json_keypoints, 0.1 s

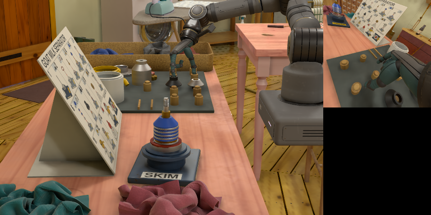R 411 -174 910, -18 36 -91, 89 46 1, 43, tips 13 1 104, 13 78 105, 5 37 62. Base. Camera 466 1541 1343, 1 -95 -31, -100 -1 0
{"arm": {"points": [432.2, -218.2, 1019.8, 382.7, -189.1, 909.8, 438.7, -159.8, 910.6], "thumb": [12.6, 1.4, 104.3], "index": [12.6, 77.7, 105.3], "middle": [5.1, 36.6, 62.0]}, "base": [0.0, 0.0, 0.000]}

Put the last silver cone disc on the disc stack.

{"arm": {"points": [403.1, -282.5, 1010.6, 352.4, -254.4, 900.8, 408.4, -224.1, 901.2], "thumb": [12.7, 1.2, 104.3], "index": [12.6, 77.9, 105.3], "middle": [5.1, 36.6, 62.1]}, "base": [-0.1, 0.0, 0.000]}
